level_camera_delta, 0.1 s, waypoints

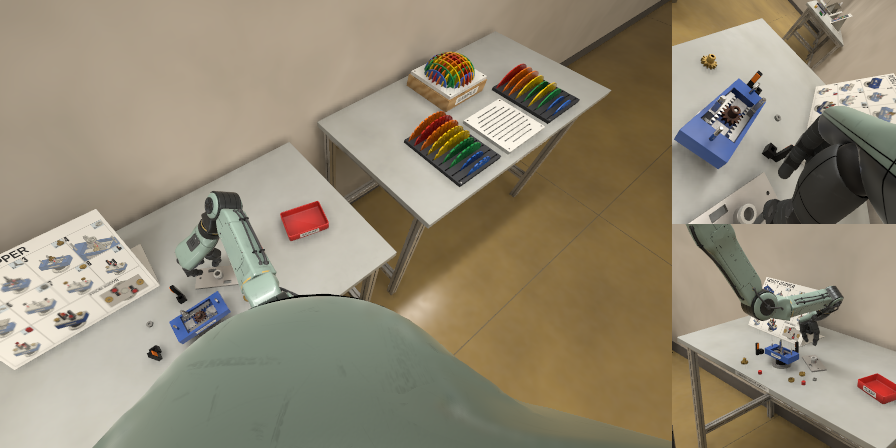R -383 871 396, -8 99 11, -83 0 -56, 16, tips 20 32 149, 20 80 150, 8 53 87, -14 48 79. Base. Camera 988, 0 85 53, 100 0 0

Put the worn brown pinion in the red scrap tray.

R492477413498491498501t499499500i500501501m500499503r500500500 B500500500
